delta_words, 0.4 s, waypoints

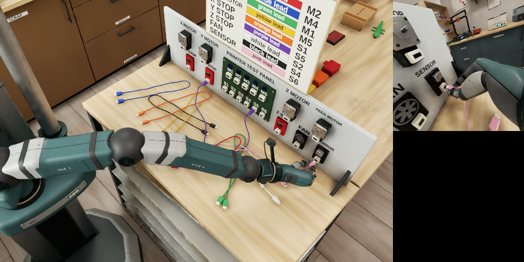R 358 957 604, 63 47 61, 71 -5 -70, 3, tips 19 30 126, 17 51 125, 6 45 63. Base. Camera 1009, -1 78 62, 100 1 0

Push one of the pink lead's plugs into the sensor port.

R right 3 down 1 away 2 tipaway 0 close 3t501518495i502491496m500500500 B500500500
